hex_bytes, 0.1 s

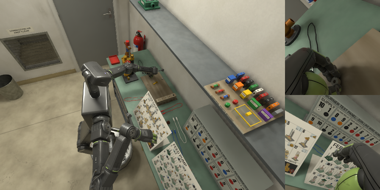R 54 909 344, -1 100 0, 98 1 19, 96, tips 15 -12 123, 21 106 124, 4 106 125, -13 107 122, -28 104 102. L 151 1266 1226, -2 100 0, 30 1 -95, 10, tips 16 -35 124, 24 -59 125, 6 -60 125, -9 -40 64, -21 -39 58. Base. Camera 2114, 3 80 60, 100 -4 0

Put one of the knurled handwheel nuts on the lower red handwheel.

8008008008008008000008008008008008008008008008008008008008008008007FE7FE7ED800800800FFF8008008007FA8127FC8008008008008007EA80B7F97F1800800800
